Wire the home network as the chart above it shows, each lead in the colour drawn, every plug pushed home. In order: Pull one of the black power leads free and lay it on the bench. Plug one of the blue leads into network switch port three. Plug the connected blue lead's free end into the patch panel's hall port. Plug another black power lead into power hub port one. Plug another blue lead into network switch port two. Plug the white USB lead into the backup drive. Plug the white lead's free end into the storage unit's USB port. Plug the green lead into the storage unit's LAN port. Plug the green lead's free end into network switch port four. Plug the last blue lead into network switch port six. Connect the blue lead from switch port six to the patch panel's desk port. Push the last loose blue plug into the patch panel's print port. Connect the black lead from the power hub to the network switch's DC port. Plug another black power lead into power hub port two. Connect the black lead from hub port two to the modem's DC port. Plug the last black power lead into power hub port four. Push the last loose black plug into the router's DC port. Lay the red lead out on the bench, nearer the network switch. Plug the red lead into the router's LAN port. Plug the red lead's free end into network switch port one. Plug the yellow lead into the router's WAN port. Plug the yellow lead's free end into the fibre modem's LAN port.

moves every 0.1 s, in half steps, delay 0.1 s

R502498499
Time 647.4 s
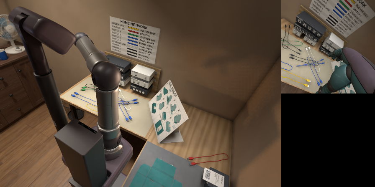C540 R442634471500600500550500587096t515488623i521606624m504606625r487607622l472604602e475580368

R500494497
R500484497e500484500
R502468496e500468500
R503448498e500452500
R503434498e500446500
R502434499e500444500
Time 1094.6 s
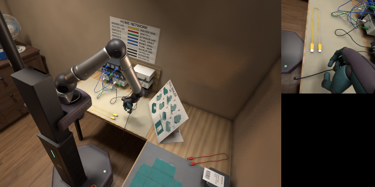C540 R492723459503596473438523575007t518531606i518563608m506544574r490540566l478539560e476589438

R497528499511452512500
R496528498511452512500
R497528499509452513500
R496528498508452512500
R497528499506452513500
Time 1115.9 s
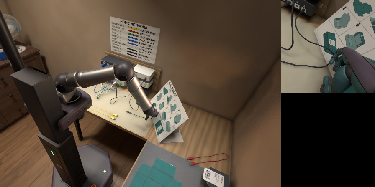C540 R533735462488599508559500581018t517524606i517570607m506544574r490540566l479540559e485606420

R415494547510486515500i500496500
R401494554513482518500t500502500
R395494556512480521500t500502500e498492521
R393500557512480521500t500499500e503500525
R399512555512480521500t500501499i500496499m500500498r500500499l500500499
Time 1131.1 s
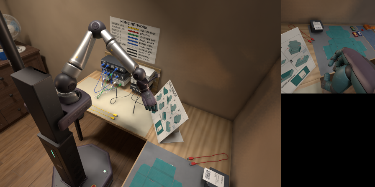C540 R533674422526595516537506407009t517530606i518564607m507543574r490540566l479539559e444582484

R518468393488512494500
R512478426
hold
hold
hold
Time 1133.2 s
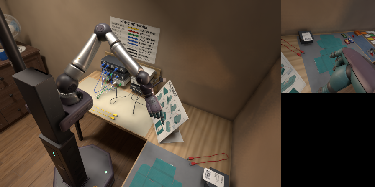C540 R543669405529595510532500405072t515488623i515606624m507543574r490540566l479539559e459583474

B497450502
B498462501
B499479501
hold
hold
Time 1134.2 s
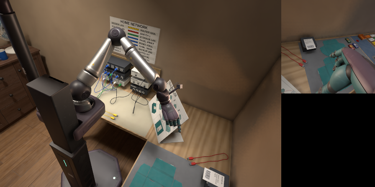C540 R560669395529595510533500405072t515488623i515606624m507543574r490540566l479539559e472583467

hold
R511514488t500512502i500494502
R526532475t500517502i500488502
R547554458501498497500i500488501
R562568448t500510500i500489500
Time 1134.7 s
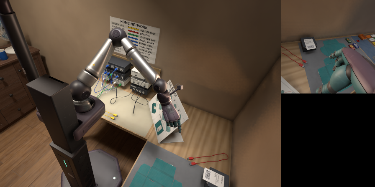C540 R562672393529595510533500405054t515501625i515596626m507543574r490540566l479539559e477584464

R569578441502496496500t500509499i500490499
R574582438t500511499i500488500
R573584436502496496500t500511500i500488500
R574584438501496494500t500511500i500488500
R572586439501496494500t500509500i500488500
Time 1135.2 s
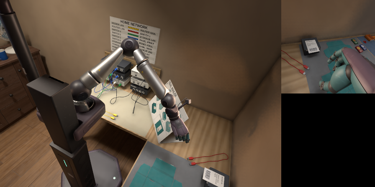C540 R577688382530595512535501406029t515517624i515578625m507543574r490540566l479539559e496593449

R573588443501496494500t500508500i500493500
R573592450501496494500t500502500i500495500
R571598462501496494500t500503500i500496500
R567602478t500503499i500496499
R563608496501498494500t501515496i502485496m500500498r500501498l500500499
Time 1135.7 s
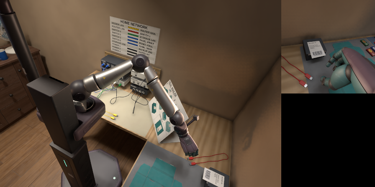C540 R592707372533594513538500407015t515525624i515567625m507543574r490540566l479539559e509611435

R559610513t500504499i500495499m499500500r500501500l500499500
R555610523501498497500t501511497i502489497m500500498r500500498l500500498
R549600525t499493502i498508502m500500501r500500501l501500501
R540584523
R526556516i498509502m500500502
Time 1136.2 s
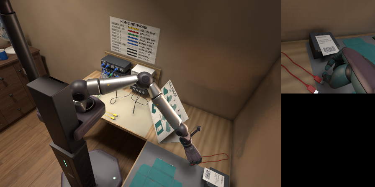C540 R604729374534593514539500408004t516532623i516560624m506543573r490540565l479539559e514636435

hold
hold
hold
hold
hold
hold
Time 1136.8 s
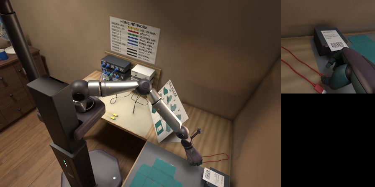C540 R607735376534593514539500408013t515527624i515566625m506543575r490541566l479539560e514641435

hold
R496498501
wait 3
R496522498502498499500
R495546496
R494562495
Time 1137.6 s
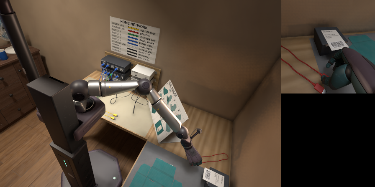C540 R607737376534593515539500408013t515527624i515566625m506543575r490541566l479539560e514642434

R497554495499498498500
R496534501
R496516505
hold
hold
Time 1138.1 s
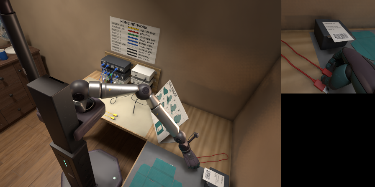C540 R606745376535593515540500408013t515527624i515566625m506543575r490541566l479539560e514648433

hold
Rt500505500i500496500
hold
Rt500505500i500496500
Rt500504500i500496500
Rt500504500i500496500
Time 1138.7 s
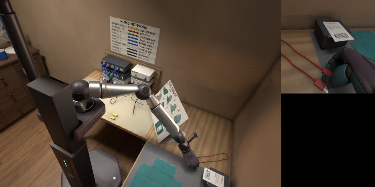C540 R606745376535593515540500408006t515532624i515562625m506543574r490541566l479539560e514648434

Rt500501499i500498499
Rt501506498i501494498m500500498r500500498l500500499
Rt501510497i502490497m500500497r500500497l500500497
Rt501511497i502490497m500500497
Rt501511497m500500497r500500497l501500497
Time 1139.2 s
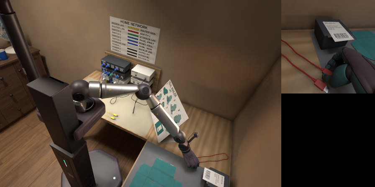C540 R606745376535593515540500408004t515533624i516560625m507544572r490541564l479539558e514648434

Ri501490497m500500497r500500497
Rm500500497r500500497l501501498
Rm500500497r500500497l500500498
hold
Rt502511497m500500497r500501497l500500498
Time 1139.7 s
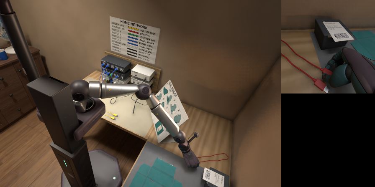C540 R606745376535593515540500408003t515533624i516560625m507544568r490540559l479539554e514648434

R489482495t503517494i503483494m500500497
R476452492t504525490i505476489m500500497l500501499
R459418489m500501498r499501499l500501499
R444392492t504526490i505475489m500501498
R433380495r500501499l500501499
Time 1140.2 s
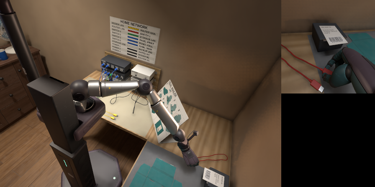C540 R601735375535593515540499408003t515534624i516559625m507545564r490542557l479541552e514634434

R430374500r500501499
R428372501
R431370501
R431370501501500502500
R431370501
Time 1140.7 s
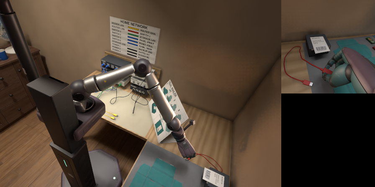C540 R588709375535593515540499408002t515535624i516560625m507545563r490543556l478541551e506602432

R429370502
R429370502500502500500
R431370506
R432370507500504500500
R433370512
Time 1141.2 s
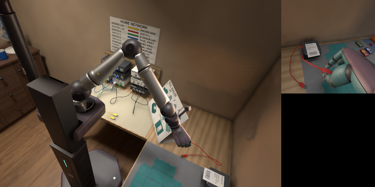C540 R574683376535593514539499408002t515535624i516560625m507545563r490543556l478541551e490581437

R434370516501504502500
R434370521501504502500e404448561
R435370522501504502500e404456561
R436370524500504500500
R436370524500504500500
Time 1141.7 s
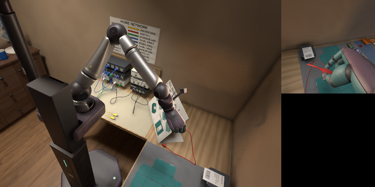C540 R561657380535593514537500407002t515535624i516560625m507545563r490543556l478541551e470569448

R436370524500504500500
R436370524500504500500
R435372525500504500500
R434372528500504500500
R434374535500504500500
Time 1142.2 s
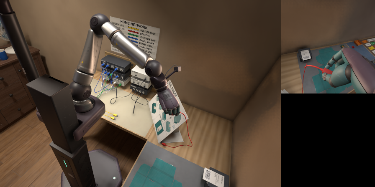C540 R548631385536593513534500406002t515535624i516560625m507545563r490543556l478541551e449564456

R431378545500504500500e412510548
R429388558500504500500e414524559
R425396571500504500500
R424404583500504500500
R423408589500504500500
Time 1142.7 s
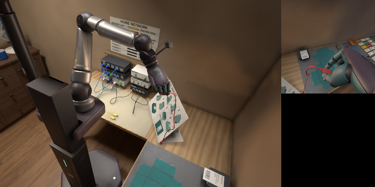C540 R533609397536593512531500405002t515535624i516560625m507545563r490543556l478541551e431568467

R423418596500504500500
R420430603500504500500
R421446612500504500500
R423464618498504501500
R426480623498504501500
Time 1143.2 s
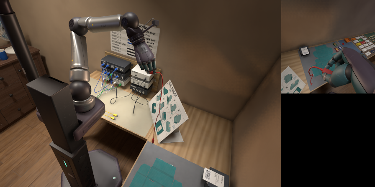C540 R517597417536593511528500404002t515535624i516560625m507545563r490543556l478541551e416580479

R429494626
R441502608500502500500
R462502569
hold
hold
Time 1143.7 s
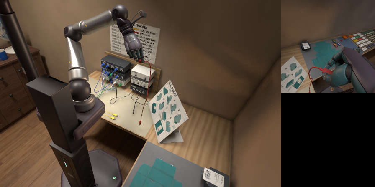C540 R507597436536593510526500404002t515535624i516560625m507545563r490543556l478541551e406591486

hold
hold
hold
R503500498
R505500497
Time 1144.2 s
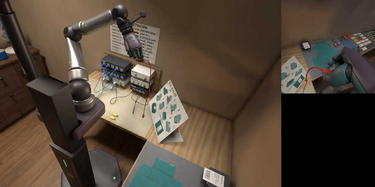C540 R507597436536593510526500404002t515535624i516560625m507545563r490543556l478541551e406591486

hold
hold
hold
hold
hold
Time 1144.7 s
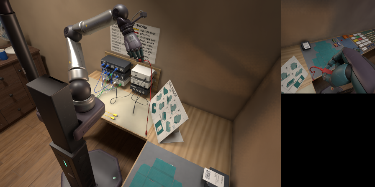C540 R507597436536593510527500404002t515535624i516560625m507545563r490543556l478541551e406591486

hold
hold
hold
hold
hold
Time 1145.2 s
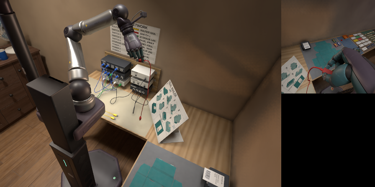C540 R507597436536593510527500404002t515535624i516560625m507545563r490543556l478541551e406591486

hold
hold
hold
hold
hold
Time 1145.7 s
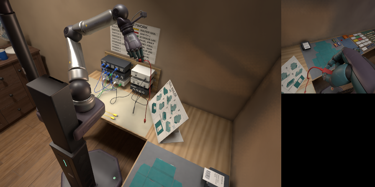C540 R507597436536593510527500404002t515535624i516560625m507545563r490543556l478541551e406591486

hold
hold
hold
hold
hold
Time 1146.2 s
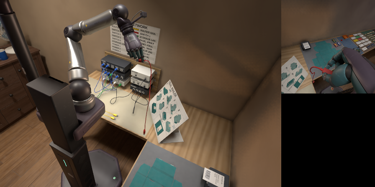C540 R507597436536593510527500404002t515535624i516560625m507545563r490543556l478541551e406591486

hold
hold
hold
hold
hold
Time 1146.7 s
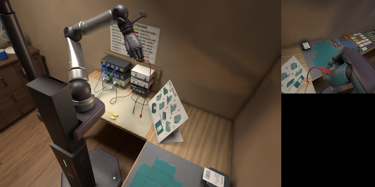C540 R507597436536593510527500404002t515535624i516560625m507545563r490543556l478541551e406591486

hold
hold
hold
hold
hold
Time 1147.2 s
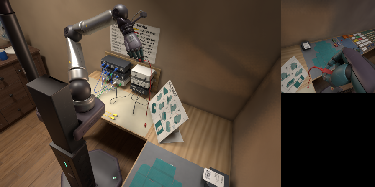C540 R507597436536593510527500404002t515535624i516560625m507545563r490543556l478541551e406591486

hold
hold
hold
hold
hold
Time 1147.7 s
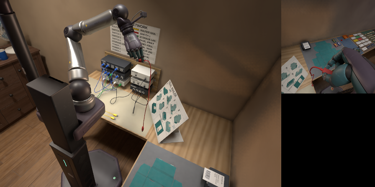C540 R507597436536593510527500404002t515535624i516560625m507545563r490543556l478541551e406591486

hold
hold
hold
hold
hold
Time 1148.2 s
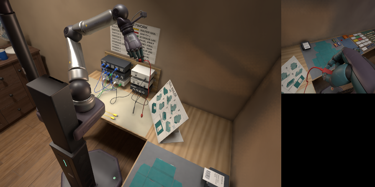C540 R507597436536593510527500404002t515535624i516560625m507545563r490543556l478541551e406591486

hold
hold
hold
hold
hold
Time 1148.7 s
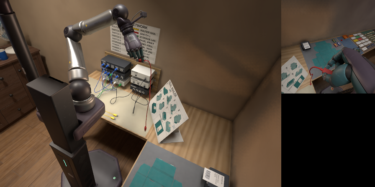C540 R507597436536593510527500404002t515535624i516560625m507545563r490543556l478541551e406591486

hold
hold
hold
hold
Rt505525490
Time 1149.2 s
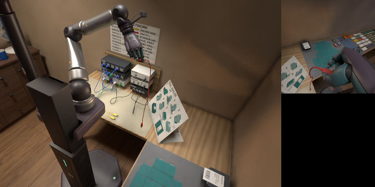C540 R507597436536593510527500404002t515535624i516560625m507545563r490543556l478541551e406591486

hold
hold
hold
hold
hold
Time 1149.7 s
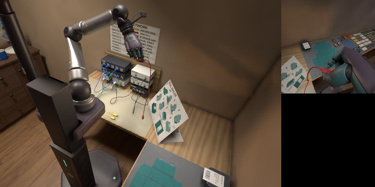C540 R507597436536593510527500404003t516535624i516559625m507545563r490543556l478541551e406591486

hold
hold
hold
R493526497
R484554501500502500500
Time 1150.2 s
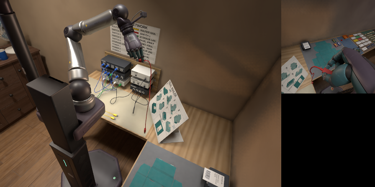C540 R507597436536593510527500404003t516535624i516559625m507545563r490543556l478541551e406592486

R465584516
R450596534
R437596553500504500500
R432594563
R428590568501506502500
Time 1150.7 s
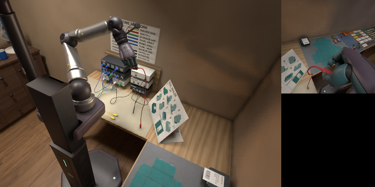C540 R496617446537592509524500403003t516535624i516559625m507545563r490543556l478541551e394607490

R429590570501506502500
R428588568
R427590567501506502500
R427592564
R427594560501506502500
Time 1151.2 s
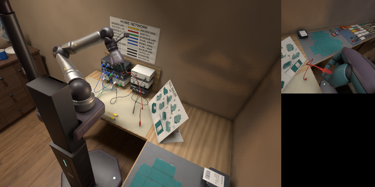C540 R482634459537593508521500402003t516535624i516559625m507545563r490543556l478541551e378630487

R429596558
R427596557501506502500
R427596557e438578438
R426596558501506502500t503525490i505474488e439562432
R426596558e436536425
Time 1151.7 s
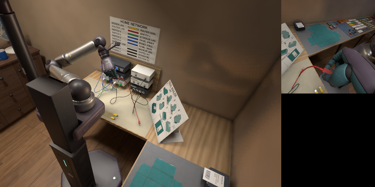C540 R468654471538592507517500401003t516535624i516559625m507545563r490543556l478541551e365648476

R426598558501504502500e442516426
R429596558501504502500e448494431
R427598557501506502500e456480438
R427596557e464474447
R426596558501506502500e471470457
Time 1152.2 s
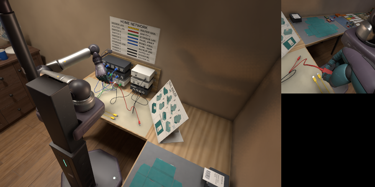C540 R453674483538592505513500401003t515535624i516559625m507545563r490543556l478541551e355649462

R427596560e477476467
R427598560501506502500e486476480
R429600556e491488487
R431602555501506502500e499512496
R436608548
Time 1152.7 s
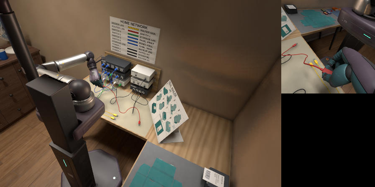C540 R438694496538593504510500400003t515535624i516559625m507545563r490543556l478541551e352646458

R441610545501504502500
R447616539501504502500e511550505
R452620535501504502500e514552510
R455622533501504502500e516556509
R458624531e519552514
